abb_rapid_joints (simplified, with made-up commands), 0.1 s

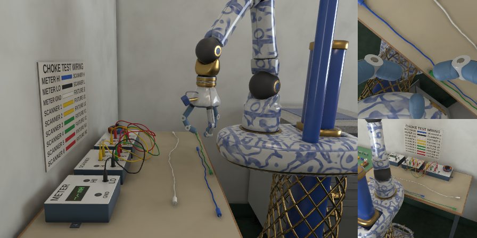R joints -40 7 1 131 -3 43 117, 308 200 990, 1 -4 -100, 26 -96 4, 38, tips 0 -27 133, 24 13 133, -24 13 133. Torso joints 568. Base. Camera 413 1010 1210, -3 -98 -21, -100 3 3
MoveAbsJ [-39.9,7.4,0.5,130.8,-2.9,42.7,117.4], v10, fine, tool0;
g_MoveTo 38.2;
Set_thumb [0.0,-26.9,132.9];
Set_index [23.6,13.5,132.7];
Set_middle [-23.9,13.3,132.8];
Set_torso [568.4];
Set_base [0.0,0.0,0.0];

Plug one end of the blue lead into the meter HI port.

MoveAbsJ [-45.5,9.7,2.4,128.7,-2.6,42.4,133.7], v300, fine, tool0;
g_MoveTo 37.9;
Set_thumb [0.0,-26.8,132.9];
Set_index [23.9,14.0,132.9];
Set_middle [-23.7,13.1,132.7];
Set_base [0.1,-0.1,0.0];
